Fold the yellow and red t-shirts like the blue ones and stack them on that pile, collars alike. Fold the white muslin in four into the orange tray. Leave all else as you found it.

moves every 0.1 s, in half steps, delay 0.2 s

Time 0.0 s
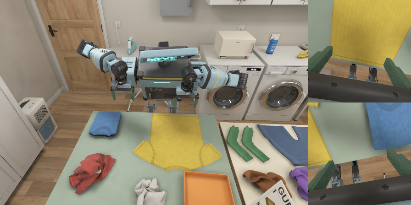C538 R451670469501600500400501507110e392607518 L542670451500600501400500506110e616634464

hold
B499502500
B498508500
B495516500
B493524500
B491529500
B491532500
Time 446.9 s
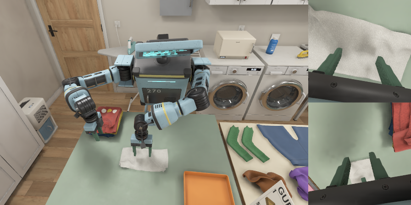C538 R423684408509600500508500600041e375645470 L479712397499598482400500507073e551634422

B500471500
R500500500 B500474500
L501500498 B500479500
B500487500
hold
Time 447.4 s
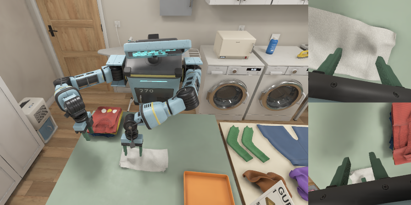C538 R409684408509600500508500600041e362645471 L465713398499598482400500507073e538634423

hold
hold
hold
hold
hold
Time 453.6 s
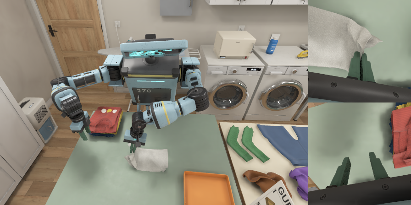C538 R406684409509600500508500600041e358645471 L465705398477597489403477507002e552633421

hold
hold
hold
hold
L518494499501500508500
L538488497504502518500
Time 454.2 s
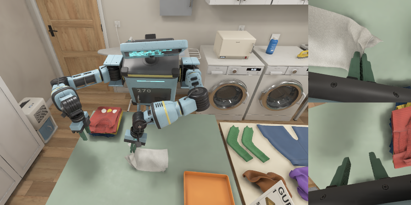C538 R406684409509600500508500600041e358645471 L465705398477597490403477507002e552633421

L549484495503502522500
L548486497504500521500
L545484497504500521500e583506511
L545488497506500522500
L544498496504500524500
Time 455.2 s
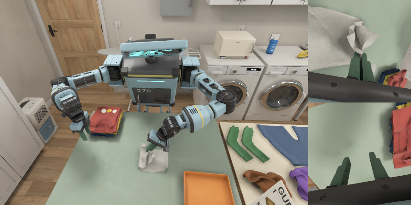C538 R406684409509600500508500600041e358645471 L488702396442581495419442506002e589643426

L538518497503502522500
L534522496501502521500
L531524496503500520500
L530524498504500521500
L530522498504502521500
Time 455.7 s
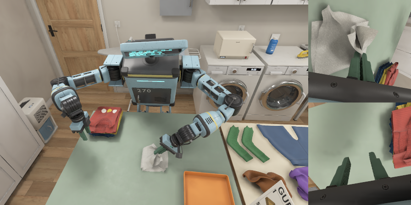C538 R406684409509600500508500600041e358645471 L498707395426567497433426505002e603655435

L528522496503502520500
L517514498
L506506499499500504500
L500498500
hold
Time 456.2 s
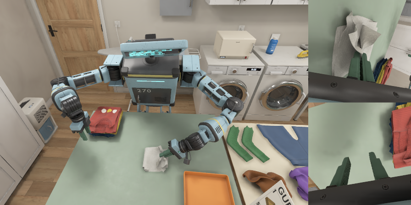C538 R406684409509600500508500600041e358645471 L504712394417556499444417504002e609666442

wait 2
L503506500
L506510499501500498510
L506508499501500498508
L504502501500500500509
hold
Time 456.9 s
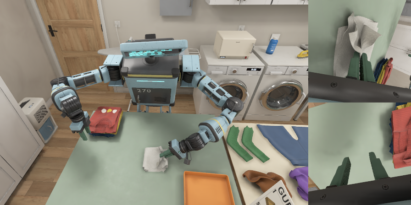C538 R406684409509600500508500600041e358645471 L505713394417556499444417504011e609666443

L504500501
L514500498500500497500e506488499
L525500497501500493500
L530500498500500490500
L530500498500500490500
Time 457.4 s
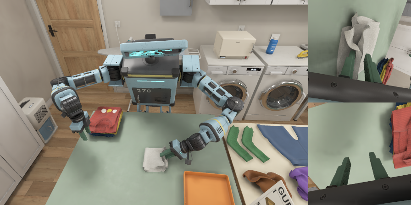C538 R406684409509600500508500600041e358645471 L507713394417557499444418504020e610665443

L530500498499500492500
L530498498499500489500
L528490496498500483500
L524480496496500476500
L522476497496498472500
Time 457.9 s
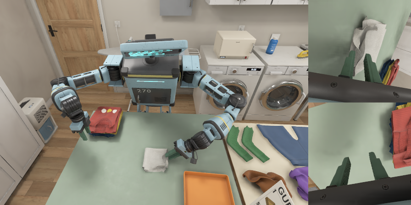C538 R406684409509600500508500600041e358645471 L514713394423564499436423505020e614661445

L521476499497498475500
L514484498498500483500
hold
hold
hold
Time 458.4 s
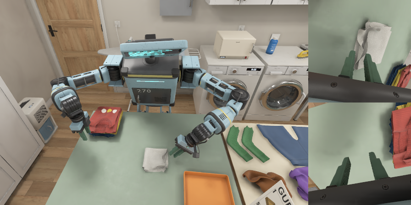C538 R406684409509600500508500600041e358645471 L520708393438578496422438506020e614652443

L483492502497498490505e482480484
L466484504494498478511e464462467
L458480505494500472500e455456460
L461486505496498472505
L462482503494498472500
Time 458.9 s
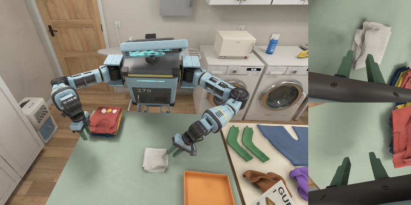C538 R406684409509600499508500600041e358645471 L517706394444583494417445507031e611648440

L462482503494498472500
L455492506495498474500
L448500505495498474500
L448504505495500474500e410474466
L448504505495500474500e408472472
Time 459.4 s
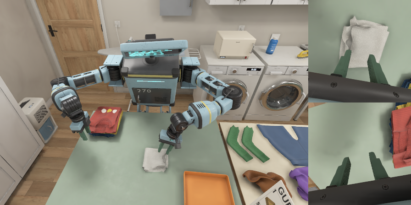C538 R406684409509600500508500600041e358645471 L506703395468594490405468507036e595639429

L448506505494500475500e404480477
L448508505494500475500e405486482
L456514504496500476500e417492489
L465520503497500480500e426498494
L470526502498500483500
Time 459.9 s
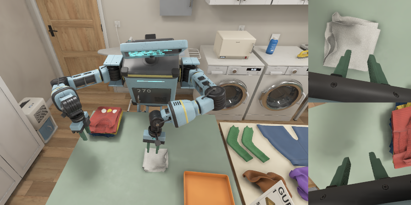C538 R406684409509600500508500600041e358645471 L492704396492599485401493508036e570633422

L475526503498500483500
L483516502499500489500
hold
hold
hold
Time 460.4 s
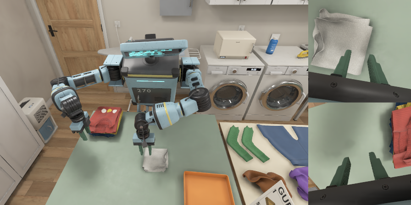C538 R406684409509600500508500600041e358645471 L484710397507598484401509508036e553634421

hold
L498520499
L501538498
L501540498
L501528498
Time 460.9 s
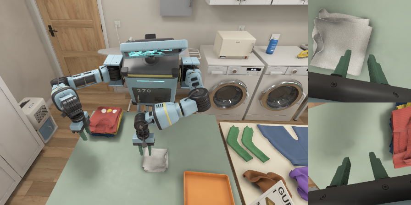C538 R406684409509600500508500600041e358645471 L484711397507598484401509508036e553635420

L500522500
L500518500
L500512500
hold
hold
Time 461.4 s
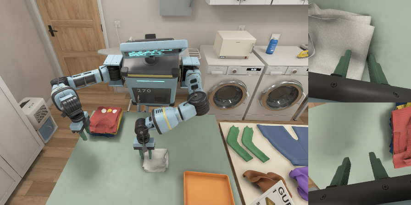C538 R406684409509600500508500600041e358645471 L484719397507598484401509508036e552640420

L503504500500500497495
L503504500499500494490
L506504499
L508504499499500494492
L511504499501500493500
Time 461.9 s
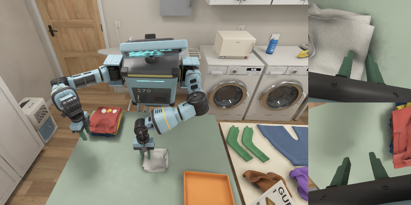C538 R406684409509600500508500600041e358645471 L484719397509598483401510508026e552640420

L511504499501500493495
L511504499499500494500
L508504499499500494495
L510504497501500493500
L510502497499500492494
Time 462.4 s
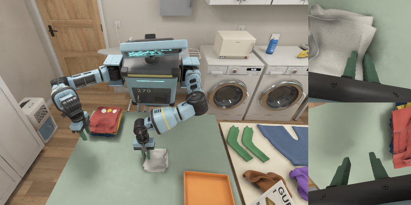C538 R406684409509600500508500600041e358645471 L485719397512598483401513508012e551640420

L511504499499500492494
L508504499499500494495
L508504499499498494495e492492501
L510504497499500494500
L508504499
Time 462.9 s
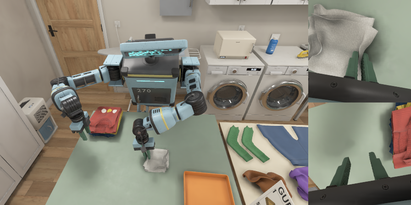C538 R406684409509600500508500600041e358645471 L486719397517597483402518508009e549639420

L508504499500500497500
hold
hold
L507488498
L510474497
L507462501
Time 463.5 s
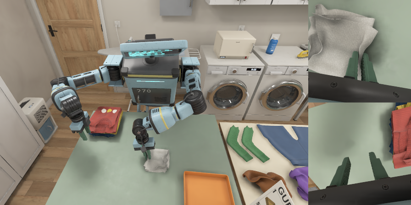C538 R406684409509600500508500600041e358645471 L487719397518597482402520508008e548638420

L506462502
L512458497
L524454496502498501500
L526452495502498504500
L526452495e536468505
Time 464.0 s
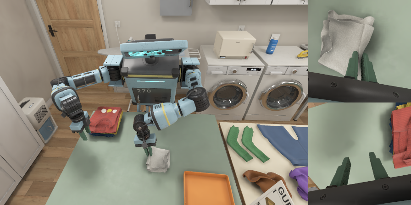C538 R406684409509600500508500600041e358645471 L490710396519597482402521508008e552633421

L526452495500500503500e535466507
L526452495500500503500
L532458492500500503500
L534460488500502503500
L535460487
